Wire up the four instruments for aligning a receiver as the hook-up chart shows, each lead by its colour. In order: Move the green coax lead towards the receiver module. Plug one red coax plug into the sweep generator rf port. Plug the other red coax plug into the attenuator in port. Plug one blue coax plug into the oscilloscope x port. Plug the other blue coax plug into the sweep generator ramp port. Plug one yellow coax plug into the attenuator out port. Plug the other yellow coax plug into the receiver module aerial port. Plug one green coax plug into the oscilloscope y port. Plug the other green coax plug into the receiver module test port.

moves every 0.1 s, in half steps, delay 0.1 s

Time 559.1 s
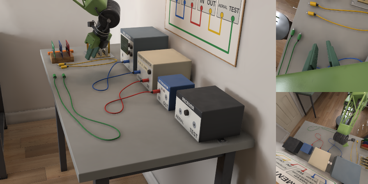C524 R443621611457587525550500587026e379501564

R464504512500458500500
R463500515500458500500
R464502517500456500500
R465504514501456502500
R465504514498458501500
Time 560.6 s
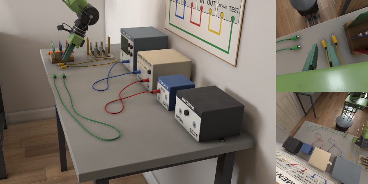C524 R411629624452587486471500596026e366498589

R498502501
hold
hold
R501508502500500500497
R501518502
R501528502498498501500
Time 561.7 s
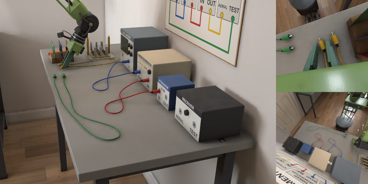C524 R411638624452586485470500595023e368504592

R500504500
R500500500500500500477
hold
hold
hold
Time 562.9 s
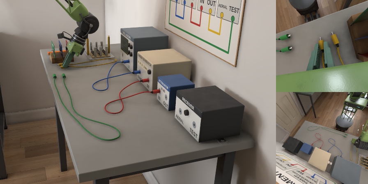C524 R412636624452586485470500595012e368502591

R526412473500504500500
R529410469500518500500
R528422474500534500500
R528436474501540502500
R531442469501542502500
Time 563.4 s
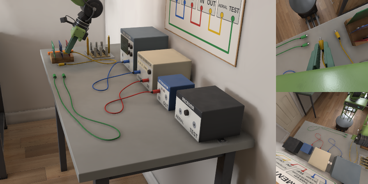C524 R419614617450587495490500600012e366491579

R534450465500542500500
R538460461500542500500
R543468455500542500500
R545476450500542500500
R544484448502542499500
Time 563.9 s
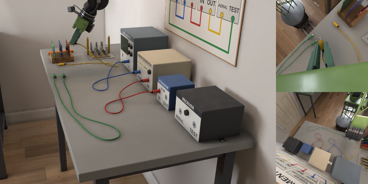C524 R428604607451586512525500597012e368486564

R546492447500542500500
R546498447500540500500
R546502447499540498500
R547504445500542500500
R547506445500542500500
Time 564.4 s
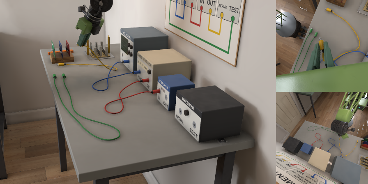C524 R440602593460587530560500580012e372485549

R547508445500542500500
R545504446499542498500
R547504445499542498500
R547506445500542500500
R547506445500542500500
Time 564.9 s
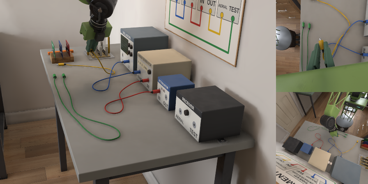C524 R454604576476587544588500548012e374485536

R547504445499542498500
R547504445499540498500
R549506444500542500500
R549506444500542500500
R547504445499542498500
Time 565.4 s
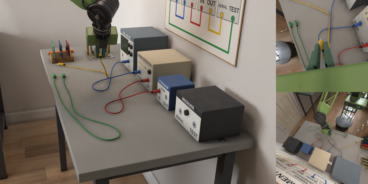C524 R466605563492587549599501515012e375485525

R547504445499542498500
R546504443499542498500
R548506442500542500500
R548506442500542500500
R548508442500542500500
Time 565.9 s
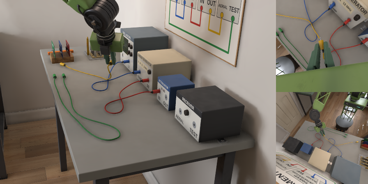C524 R478607548511587548597500477012e376486517

R549508444499542498500
R552512447499542498500
R554516451499542498500
R553520455500542500500
R555526459500542500500
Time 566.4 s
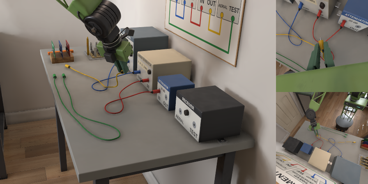C524 R492610533529587541581500442012e379490512

R557534465498542501500
R557536471497540499500
R557538475499542498500
R557542480499542498500
R551544487499538498500
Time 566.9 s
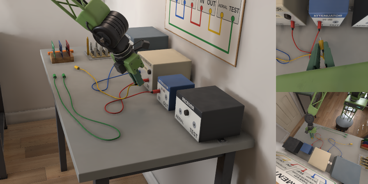C524 R507619525542587527553500415012e386500512

R545540493499532498500
R538534494500522500500
R533530496498512501500
R522522496
R512512497
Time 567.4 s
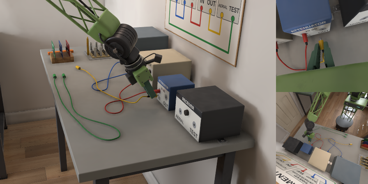C524 R517628523546587516534500406012e392510514

hold
hold
hold
hold
R502498499
R508498499
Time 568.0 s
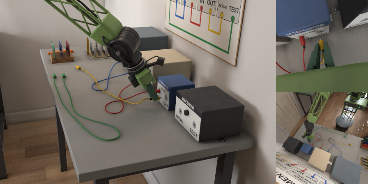C524 R518629522547587516534499406012e392511514

R510498498502500499500
R509500496
R509498496
R511500500
R512500502
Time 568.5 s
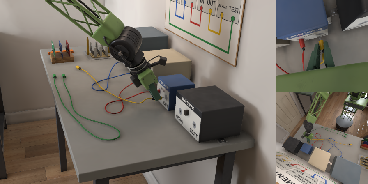C524 R521629522547587517534500406012e393513514

R510500503
R510500503
R510500505
R512500504
R513500506
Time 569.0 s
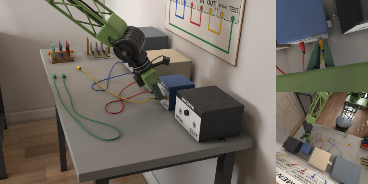C524 R523629522546587517534500406012e394515514

R515500505
R517500506
R517500506
hold
hold
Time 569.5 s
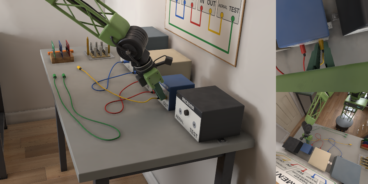C524 R524629523545588517534500406012e395517514

R509500501
R504500500
R500500500
R497500499
hold
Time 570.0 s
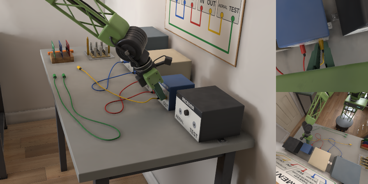C524 R524629523547587517534500406012e395516514

hold
hold
hold
R497500499501500502513
hold
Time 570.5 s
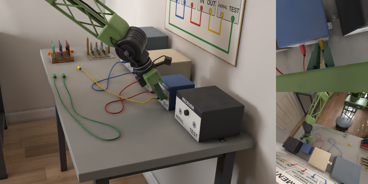C524 R524629523547587517534500406016e395516514

hold
hold
R496492501
R488478503500498500500
R470464512500492500500
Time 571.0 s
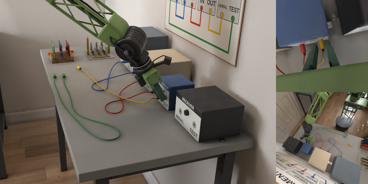C524 R522626523546587518535500406025e394514514

R446456528500480500500
R432460546500468500500
R427472561500464500500
R430488573500462500500
R431496581501460502500
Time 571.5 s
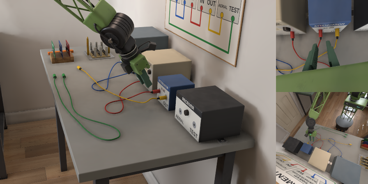C524 R507619536541587529558500418025e385499518

R433498580501460502500
R433504580501462502500
R433502582500462500500
R433504582500462500500
R435504580501462502500
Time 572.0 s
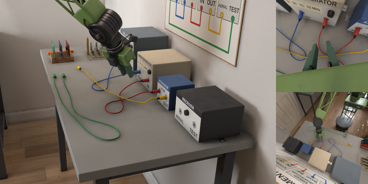C524 R489619557528587541583500444025e380492526

R435504580501462502500
R435504580501462502500
R433504580500462500500
R435504580500462500500
R433504580501462502500
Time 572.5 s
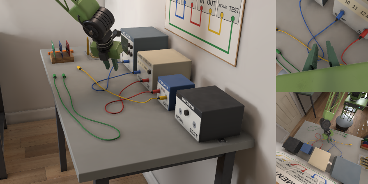C524 R471620579512587548597500475025e377489537

R434504578501462502500
R434502578500462500500
R434504578500462500500
R435504580500462500500
R434502578501462502500
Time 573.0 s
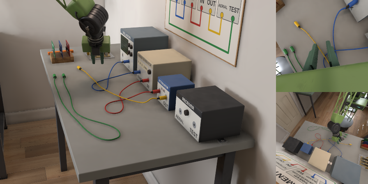C524 R454621600495587549599500510025e374488549

R434502578501462502500
R436504572500464500500
R442504566500468500500
R452502553500474500500
R464502540501482502500
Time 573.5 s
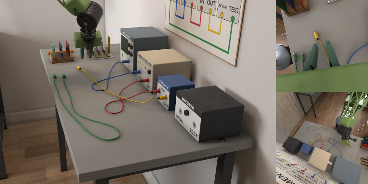C524 R438622618480587545592500540025e370488562

R476502527501490502500
R487502516
R492502507
R498500501
hold
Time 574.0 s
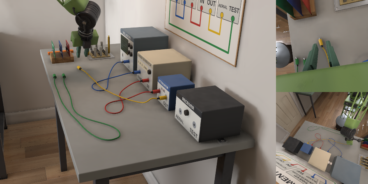C524 R434622622478587545590500544025e369488565

hold
hold
R496510501500498500496
R491520504
R486534508500494500500
R484542508500492500500
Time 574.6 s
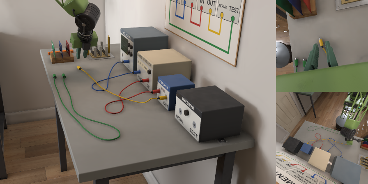C524 R433626623477587544589500546021e370490566

R486548508500492500500
R489546504499494498500
R494538502499496498500
R498532501
R500522500
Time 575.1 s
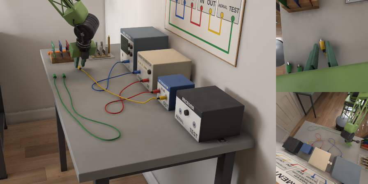C524 R430637624475587543586500550021e374496569

R500510500
R500504500
R500502500500500500478
hold
hold
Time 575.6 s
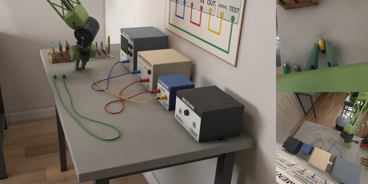C524 R430639624475587543586500550013e374497569

hold
hold
hold
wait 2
R506486493500502500500
R512470482500506500500
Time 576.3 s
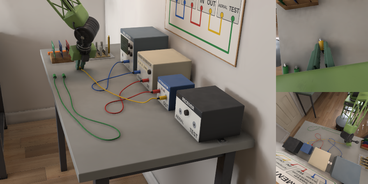C524 R430639624475587543587500550012e374497569

R530456460500516500500
R547452440500524500500
R559452425500530500500
R562452422500532500500
R562452422500534500500
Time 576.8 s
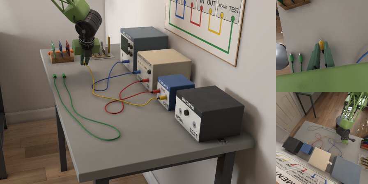C524 R443626608485587547595500530012e373489556

R563456419500534500500
R562460417500534500500
R561468414500532500500
R560476412500532500500
R560482407499534498500
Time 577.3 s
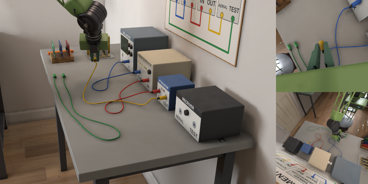C524 R457616588498587550600500502012e373485540

R560488406499534498500
R557494404500534500500
R556500403498532501500
R554504401498532501500
R554506401499534498500
